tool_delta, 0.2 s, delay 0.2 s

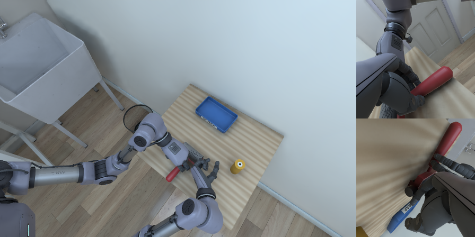R 80 750 182, 59 25 77, -80 35 50, 15, tips 15 24 125, 22 64 125, 5 43 74, -11 40 66, -27 37 59. L -47 782 176, 16 98 -15, -70 22 68, 16, tips 15 -31 124, 22 -63 126, 5 -62 124, -12 -43 56, -28 -40 51. Base. Camera 802, -6 89 45, 100 7 0

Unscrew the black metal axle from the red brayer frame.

R507508491499500500505t500500500i501510501m500500500r500500500l500500500 L503503511499501499485t505461481i498522491m500517491r500501501l500500500
